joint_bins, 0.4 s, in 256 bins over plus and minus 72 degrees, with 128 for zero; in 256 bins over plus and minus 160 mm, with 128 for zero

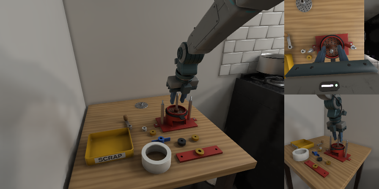R joints 23 30 16 95 -8 37 -5, 653 -104 119, 33 0 -94, 0 -100 0, 36. Torso joints 453. Camera 123 159 407, 90 -18 -41, -22 -98 -4

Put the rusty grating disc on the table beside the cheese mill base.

128 130 127 129 128 125 128 83 128
